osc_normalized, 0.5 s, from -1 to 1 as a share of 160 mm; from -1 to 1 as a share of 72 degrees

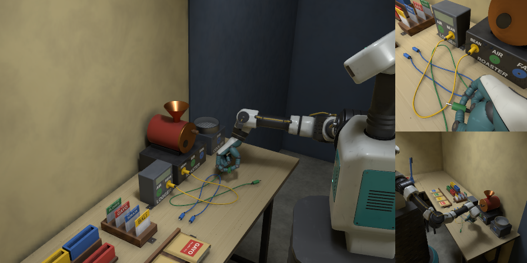R 396 -459 873, -30 49 -82, 95 9 -29, 2, tips 18 34 106, 18 57 108, 7 45 63, -10 43 56, -22 42 51. Base. Camera 224 895 1782, 19 -86 -47, -98 -22 0

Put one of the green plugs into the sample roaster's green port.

[0.153, -0.031, 0.069, 0.026, 0.085, -0.413, 1.00, 0.000, 0.000, 0.000, 0.000, 0.000, 0.000, 0.000, 0.000, 0.000, 0.000, 0.000, 0.000, 0.000, 0.000, 0.000, 0.000, 0.000, 0.000]
